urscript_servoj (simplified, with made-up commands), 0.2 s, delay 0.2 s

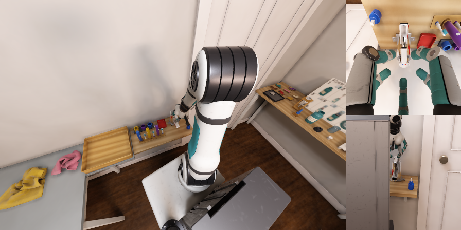R joints 30 6 141 45 12 -98, 450 -183 225, 42 -7 -90, 83 44 35, 58, tips 0 -37 147, 35 -11 146, 22 30 147, -22 30 147, -35 -11 146. Torso joints 759. Camera 5 146 900, 54 -33 -78, -53 -85 0
servoj([0.5263, 0.1121, 2.4623, 0.7852, 0.2106, -1.7082])
rq_move(162)
set_thumb([0.000, -0.037, 0.147])
set_index([0.035, -0.011, 0.146])
set_middle([0.022, 0.030, 0.147])
set_ring([-0.022, 0.030, 0.147])
set_little([-0.035, -0.011, 0.146])
set_torso([0.759])

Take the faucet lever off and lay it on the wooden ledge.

servoj([0.4607, 0.2094, 2.2500, 0.1968, 0.4142, -1.0707])
rq_move(161)
set_index([0.035, -0.011, 0.147])
set_middle([0.021, 0.030, 0.147])
set_ring([-0.021, 0.030, 0.147])
set_little([-0.035, -0.011, 0.147])
